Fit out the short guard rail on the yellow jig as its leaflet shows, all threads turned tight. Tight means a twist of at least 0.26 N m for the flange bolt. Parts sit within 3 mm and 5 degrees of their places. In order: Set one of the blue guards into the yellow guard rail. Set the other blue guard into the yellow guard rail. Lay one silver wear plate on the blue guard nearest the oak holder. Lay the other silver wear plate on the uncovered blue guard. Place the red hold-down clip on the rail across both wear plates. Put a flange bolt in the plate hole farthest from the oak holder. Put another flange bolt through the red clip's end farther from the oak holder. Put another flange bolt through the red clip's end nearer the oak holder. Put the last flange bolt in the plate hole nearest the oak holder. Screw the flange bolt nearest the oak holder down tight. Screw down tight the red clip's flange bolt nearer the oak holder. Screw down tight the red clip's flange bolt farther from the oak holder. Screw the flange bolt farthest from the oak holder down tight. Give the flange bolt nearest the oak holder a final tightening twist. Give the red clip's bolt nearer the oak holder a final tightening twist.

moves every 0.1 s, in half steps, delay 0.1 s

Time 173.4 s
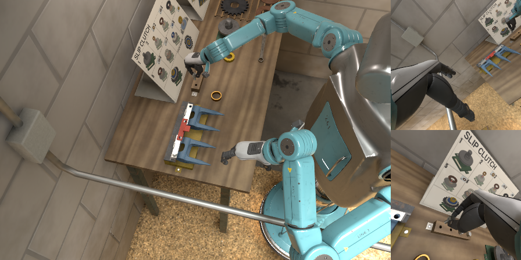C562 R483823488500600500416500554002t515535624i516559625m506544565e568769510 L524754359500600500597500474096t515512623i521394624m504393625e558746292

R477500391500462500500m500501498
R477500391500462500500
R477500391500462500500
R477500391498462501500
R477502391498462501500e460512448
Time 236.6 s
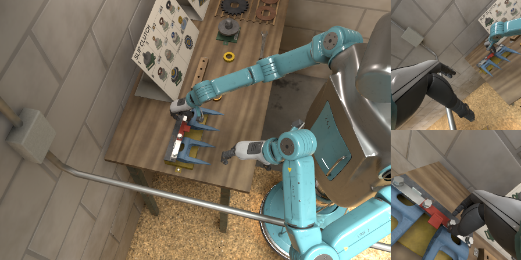C562 R470835442505600498403505526014t512525625i515565626m507544574e556794471 L524754359500600500597500474096t515512623i521394624m504393625e558746293

R543502519t502503500
R522502550e524496544
R488504553
R464506535i499492498
R459500484
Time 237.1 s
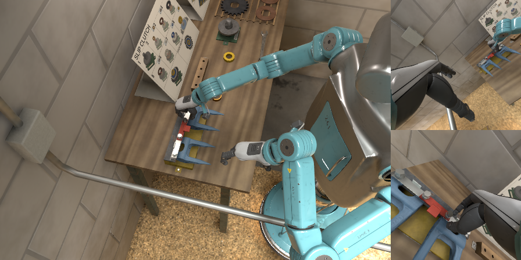C562 R474835447505600499403505526011t516530625i515567626m507544574e560795477 L524754359500600500597500474096t515512623i521394624m504393625e558746292

R477500449i500499500
R514498451
R540498472t507505499
R542502518t502502499
R522500550
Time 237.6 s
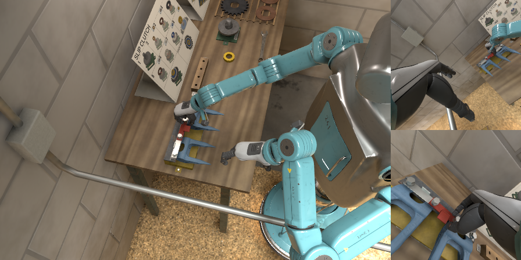C562 R475835440505600499403505526010t516529624i515566626m507544574e558795472 L523754358500600500597500474096t515512623i521394624m504393625e558746292

R488504554
R464506541i499491498
R467500514i499496499
Ri499499500
R497500499i500501500
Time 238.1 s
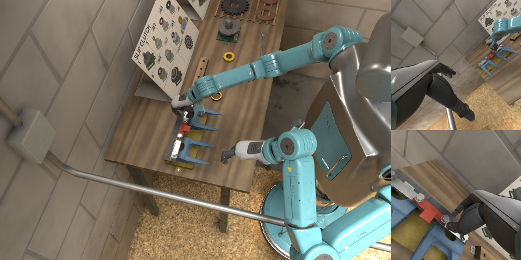C562 R471835448505600498404505526009t516530624i515564625m507544574e558794475 L523754359500600500597500474096t515512623i521394624m504393625e558746292

hold
R499500498
R492500470
R492500446
R515498448
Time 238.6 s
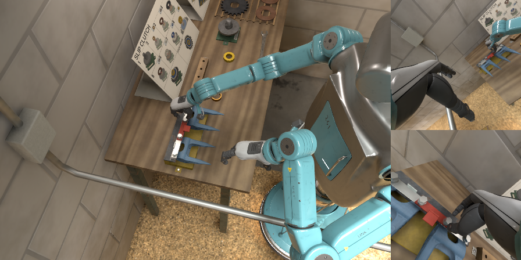C562 R471835445505600499404506526014t511526624i515565625m507544574e557794474 L524754359500600500597500474096t515512623i521394624m504393625e558746292

R538498473t506505500
R540502518
R522500551t500501500
R490504554i499497500
R465506533i499491499
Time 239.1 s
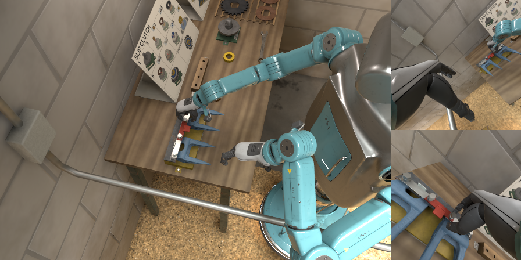C562 R476835446505600499403505525013t516529624i516570626m507544574e561796475 L523754358500600500597500474096t515512623i521394624m504393625e558746292

R458500482
R476500450i500499499e469494464
R512498452i500501500
R541498474t507506500
R542502518t502502500
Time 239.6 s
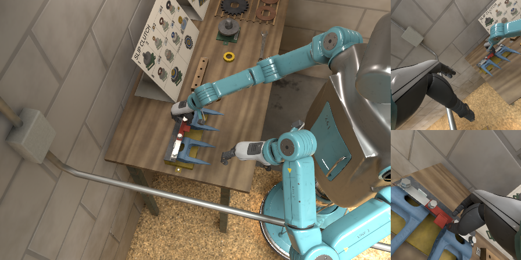C562 R473835440505600499403505526011t514528624i515564625m507544574e556794471 L523754358500600500597500474096t515512623i521394624m504393625e558746292

R522500550
R488504554i499497499
R464506535i499491498
R459498484
R477500449i500499500
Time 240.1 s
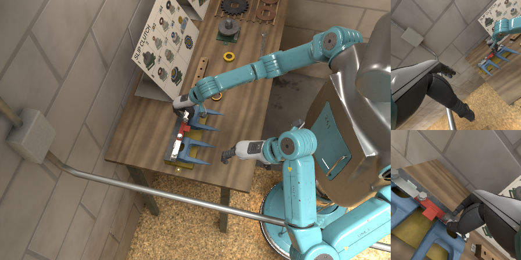C562 R472835448505600498404505526010t516529625i516564625m507544574e559794476 L524754359500600500597500474096t515512623i521394624m504393625e558746292

R514500451
R541498474t506506499
R540500518t502502500
R522500550t500501500
R488502557
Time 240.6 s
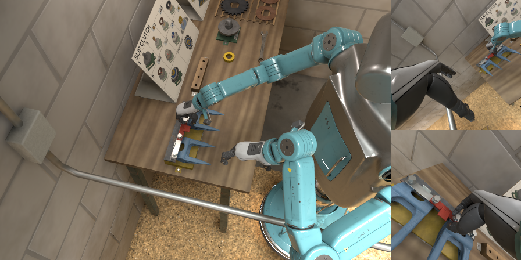C562 R476835441504600497403505524011t515529624i517568626m507544574e560796473 L523754358500600500597500474096t515512623i521394624m504393625e558746292

R464506540i498492498
R460500486
R477500449i500499500
R513498449
R540498472t507505499i500501500e521512507
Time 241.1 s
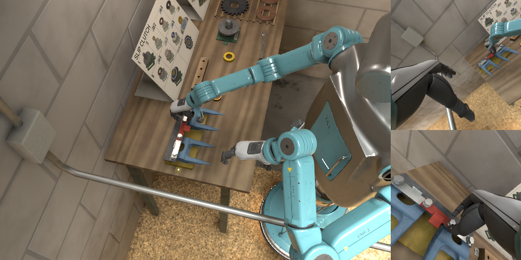C562 R471835442505600499403506526013t511526625i515564625m507544574e556794471 L524754359500600500597500474096t515512623i521394624m504393625e558746293

R543502519t503502499
R523502551t501500500
R488502557
R464506540i498492499
R460500486t499500500
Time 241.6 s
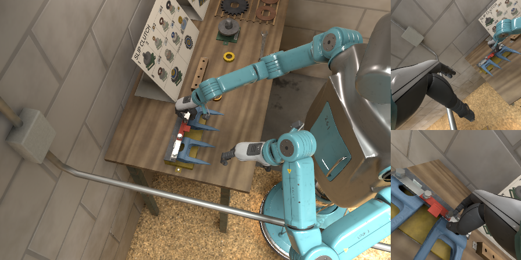C562 R474836447505600499403505526011t516529624i515566625m507544574e561795477 L523754359500600500597500474096t515512623i521394624m504393625e558746292

R477500449i500499500
R513498449
R540498472t507506500
R543502519t503503500
R522500550t501501500
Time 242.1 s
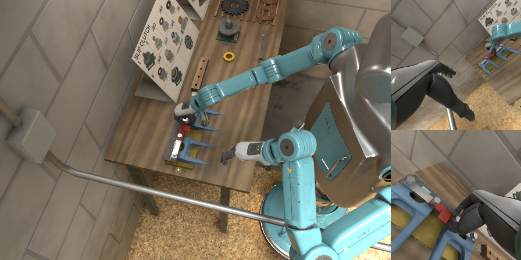C562 R475836440505600498403505526010t515529625i516565626m507544574e558796471 L523754358500600500597500474096t515512623i521394624m504393625e558746292

R488504557
R465506539i498491498
R460500486i499496499
R477500449i500499500
R511498450t501501500
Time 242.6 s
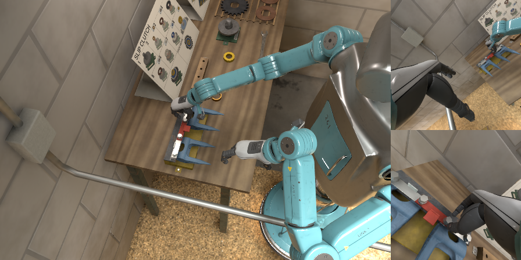C562 R471836445505600499404506526012t511526625i515564625m507544574e557794473 L524754359500600500597500474096t515512623i521394624m504393625e558746293

R540498472t506505499
R543502519e530508534
R523500551e523498547
R488502557t499500500
R466506545
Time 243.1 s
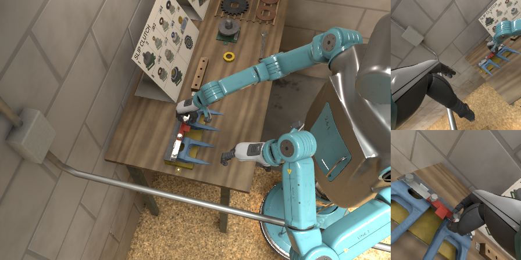C562 R476835445504600498403504525012t516530624i516571627m507544574e561796475 L523754358500600500597500474096t515512623i521394624m504393625e558746292

R468500516i499496499
hold
Ri499500500
Ri500501500
R498500496
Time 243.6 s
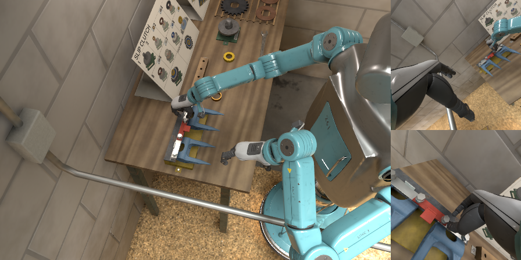C562 R471836448505600499404505526009t515529624i515564625m507544574e558794476 L523754358500600500597500474096t515512623i521394624m504393625e558746292

R492500470
R490500447
R514498451t503501500
R538498473t507505500
R542502518t503502500
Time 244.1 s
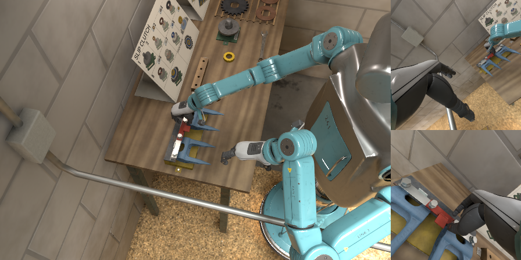C562 R473836440505600499403505526011t514528624i515565625m507544574e557795471 L523754358500600500597500474096t515512623i521394624m504393625e558746292

R522500551t501501500
R488502557i499497500
R464506540t499500500i498491499
R460500486
R477500449i500499500
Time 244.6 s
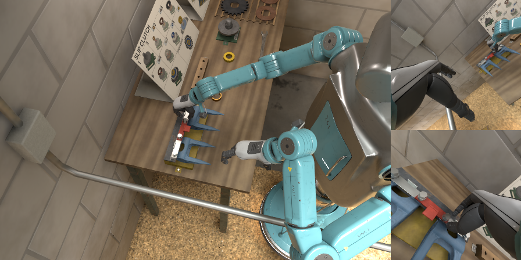C562 R472836448505600498404505526010t515529624i515564626m507544574e559795476 L524754359500600500597500474096t515512623i521394624m504393625e558746292

R513498449
R540498472t507505500
R541502520t503502500e530508534
R521500552t501501500
R488504557i499499499
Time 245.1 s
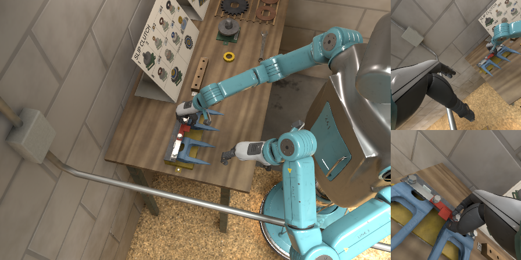C562 R476835441504600497403504524011t516529625i517567627m507544574e560796473 L523754358500600500597500474096t515512623i521394624m504393625e558746292

R464506541i499493498
R460498486i499496499
R477500449i500499500
R513500449
R542498471
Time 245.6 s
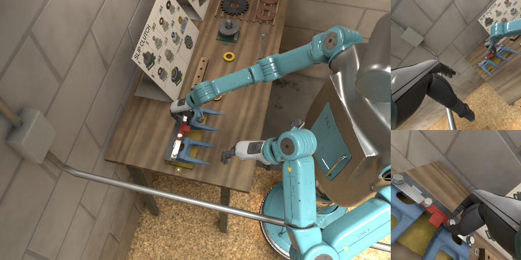C562 R471836442505600499404506526014t511525625i515564625m507544574e556794472 L524754359500600500597500474096t515512623i521394624m504393625e558746293

R542502518
R522500550
R488502557
R462502549
R462502505i497495499
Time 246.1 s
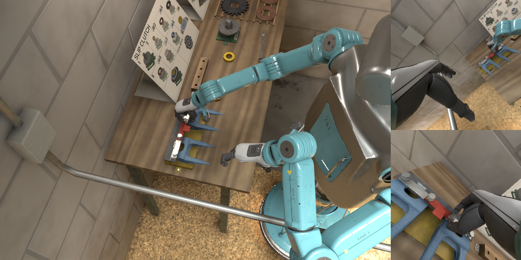C562 R474836446505600499403505525011t515529625i516566626m507544574e560796475 L523754358500600500597500474096t515512623i521394624m504393625e558746292

R478500455
R513500449i499500500
R537498462t509502500i500501500
R523500507503502505500
R496502533503496510500t501501500
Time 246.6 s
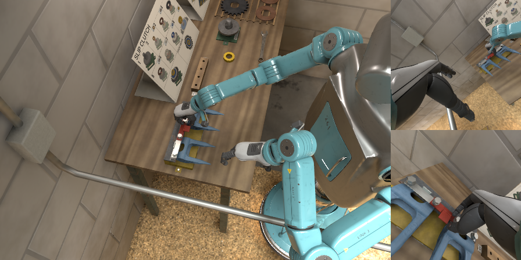C562 R475836439504600499403505526010t515529624i515564626m507544574e558796471 L523754358500600500597500474096t515512623i521394624m504393625e558746292

R487504528502466508500e508484549
R494504514501436502500t499500500
R499500503500420500500
R500498500498424501500
R498498501498452501500
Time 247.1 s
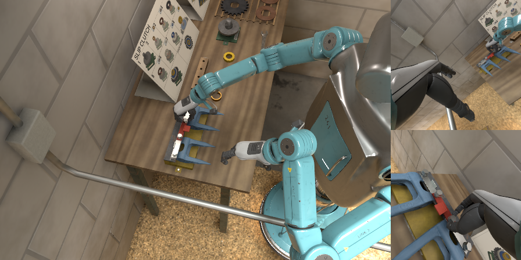C562 R473836444500600501402500479010t515530624i515565626m507544574e560792483 L524754359500600500597500474096t515512623i521394624m504393625e558746292

hold
hold
hold
R500500500500486500500
R500500500500470500500
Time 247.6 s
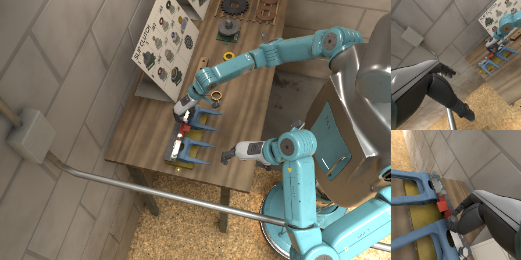C562 R473836444500600500406500465010t515529624i515565626m507544574e560789486 L524754359500600500597500474096t515512623i521394624m504393625e558746292

R501500502500456500500
R501500502499444498500
R500498500500442500500
R500498500500448500500
R500500500498462501500
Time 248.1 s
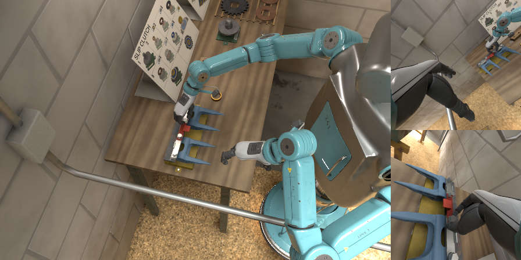C562 R473836444500600500431500427010t515529624i515565626m507544574e555784488 L523754359500600500597500474096t515512623i521394624m504393625e558746292

R500500500498476501500
R500500500500488500500
hold
hold
hold
R500502500498496501500t500505500i500494500
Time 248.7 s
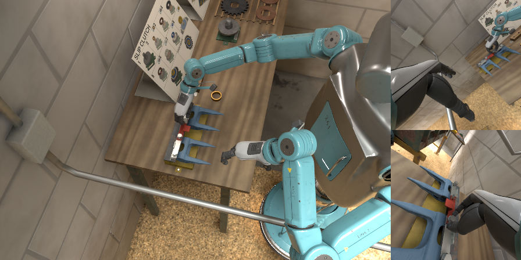C562 R473836444500600499443499418010t515529624i515565626m507544574e552782486 L523754359500600500597500474096t515512623i521394624m504393625e558746292

R501502502497494504500
R501500502497496504500t500505500i501494500
Ri500499499
Rt501506498i502490497m500500499
R500502500m500500498
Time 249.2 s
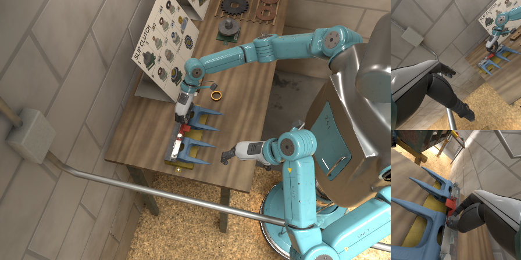C562 R473836444498600498446497416004t515534625i515562626m507544574e553782486 L524754359500600500597500474096t515512623i521394624m504393625e558746292

Rt501506498i502489497m500500497
Rt500507498i501489497m500500497
Rt500509498i501488497
Rt501510497i502488496m500500498
Rt501511497i502487496
Rt501512496i502486495m500500498
Rt501513496i502485495
Rt502514495i503484494
hold
Rt502516494i503482493m500500499
Ri503481493m500500498
Rt502517494i504480492
Rt502518494i504479492
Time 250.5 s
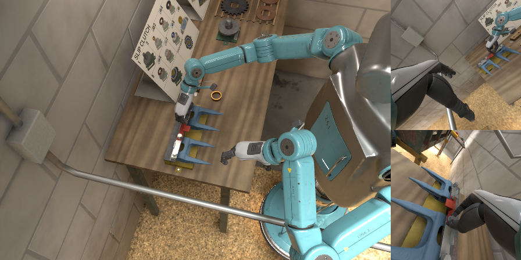C562 R473836444498600498446497416002t515535624i516559626m507544568e553782486 L523754359500600500597500474096t515512623i521394624m504393625e558746292

Rt502519493i503478491
Rt502520492i502477490m500500499
hold
Rt503522491i505475489m500500499
hold
Rt503524490i505473488m500500499
R501502502500502500500
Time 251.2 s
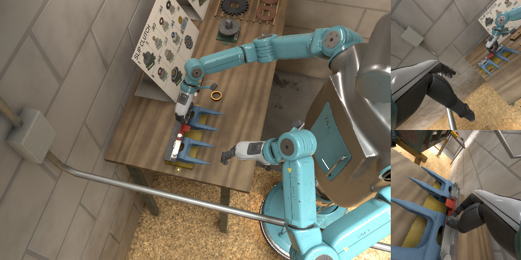C562 R473836444498600498446497416001t515535624i516559626m507544566e553782486 L523754359500600500597500474096t515512623i521394624m504393625e558746292

R501502502499514498500t503526489i505472487m500501498
R501502502501530497500i505471486
R503502501502536499500t503527488i505470485
R503502501500538500500t504528487i505469484
R501502502500538500500
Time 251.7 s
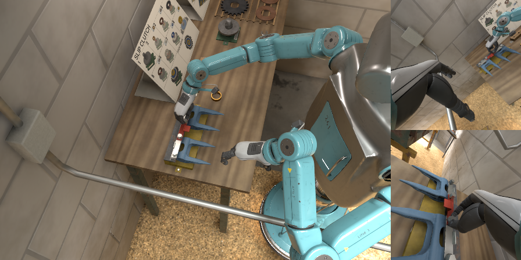C562 R473836444498600498432497427001t514536624i517559626m507545564e555784488 L524754359500600500597500474096t515512623i521394624m504393625e558746292

R501502502500538500500t507528487m500500499
R499502503500538500500
R499502503500538500500t510528487i505470485
R500500504503536501500
R500500504503532501500
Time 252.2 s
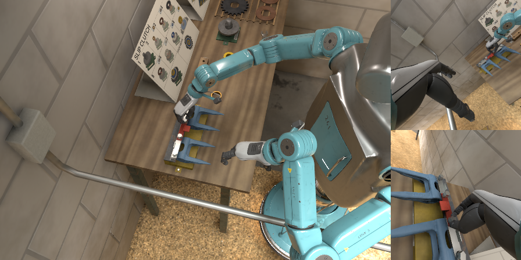C562 R473836444498600498411497454001t510536623i517558625m507545563e560787488 L524754358500600500597500474096t515512623i521394624m504393625e558746292

R500500504500526500500t513529487
R500500504500524500500
R500500504502524499500
R500500504502522499500
R501500506500522500500t515529487
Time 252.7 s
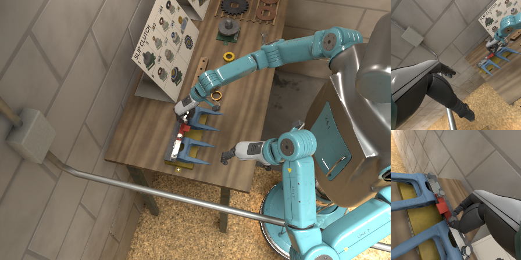C562 R473836443497600499403497476000t509536623i517558625m507545563e561790486 L523754358500600500597500474096t515512623i521394624m504393625e558746292

R501500506500522500500
R501500506502518499500t516529487
R501500506502512499500
R501500506500510500500t517530486i504472486
R501500506500510500500
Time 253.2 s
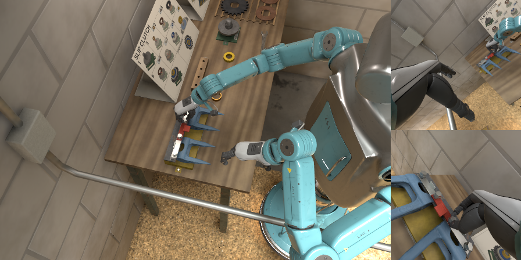C562 R473836443497600500400497491000t509536623i517558625m507545563e562792483 L523754358500600500597500474096t515512623i521394624m504393625e558746292

R501500506502510499500
R501500506502508499500t518530486
R501500506502508499500
R501500506500510500500t519530486
R501500506500510500500
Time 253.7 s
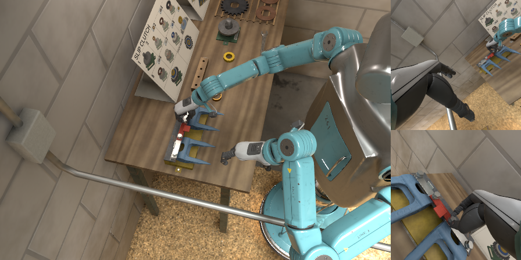C562 R473836443497600500400497497001t509536623i517558625m507545563e562793482 L523754358500600500597500474096t515512623i521394624m504393625e558746292

R501500506502510499500t520530485
R502500504502510499500
R502500504500510500500
R502500504500510500500
R502500504502510499500
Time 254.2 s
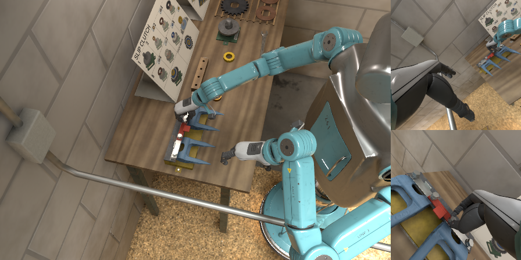C562 R473836444497600500400497504001t510536623i518558625m507545563e562794480 L523754358500600500597500474096t515512623i521394624m504393625e558746292

R500500504502508499500
R500500504500508500500
R503500505500510500500
R502500504500510500500
R502500504502510499500
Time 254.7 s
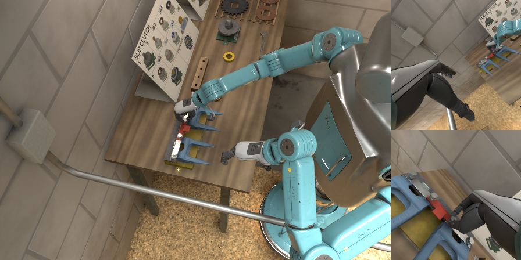C562 R473836444497600501401497510001t510536623i518558625m507545563e562795479 L523754358500600500597500474096t515512623i521394624m504393625e558746292

R502500504502510499500
R501500502500500500500
hold
hold
hold
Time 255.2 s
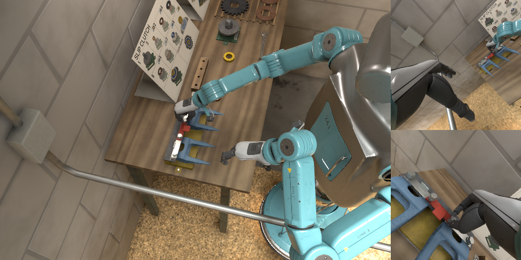C562 R473836444497600501401497512001t510536623i518558625m507545563e562795478 L523754359500600500597500474096t515512623i521394624m504393625e558746292

hold
Rt514525490i503476489
Rt507510498i500491497
Rt500499500i500501500
R501500502t501499500
Rt501498500i500502500
Rt501498500i500501500
Rt502495500i500504500m500500501
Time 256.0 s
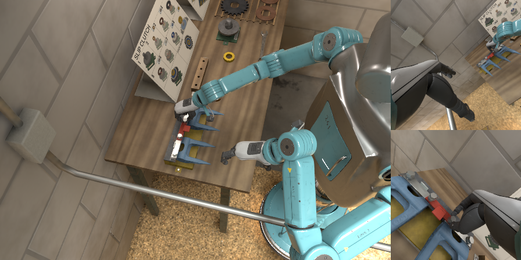C562 R473836444497600501401497512005t509533624i517561626m507545563e562795478 L523754359500600500597500474096t515512623i521394624m504393625e558746292

Rt504494500i499505499m500499505
Rt504496500i498505499m500499506
Rt503498501i498502500m499500506
Rt503500501m499500506
R500500500498498496500m500499505
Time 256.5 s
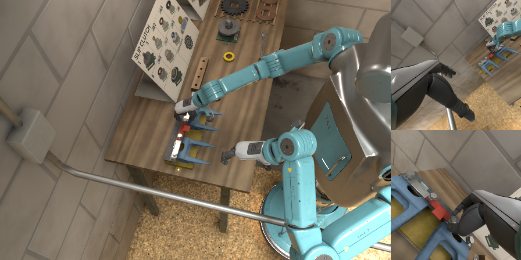C562 R473836444497600501401497513013t513527624i515567625m506544569e562795478 L523754359500600500597500474096t515512623i521394624m504393625e558746292

R499500503499498494500
Rm500500502
R500498500499500498500
R500498500
hold
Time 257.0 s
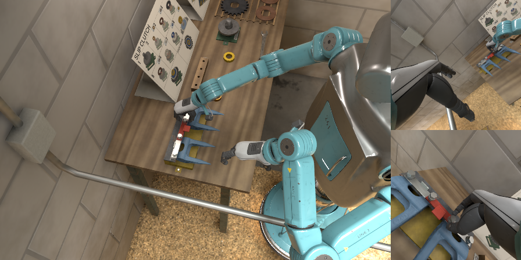C562 R473836444500600500401500512012t515528625i515566626m506543574e561795478 L523754359500600500597500474096t515512623i521394624m504393625e558746292

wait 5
R499500503t500503499i500497499
Rt501507498i501493498m500500498
R500494500t500502500i500498500m499500500
R501482497t500504499i500496499m500500499
R497472488500502500500t500506498i500494498m500500497
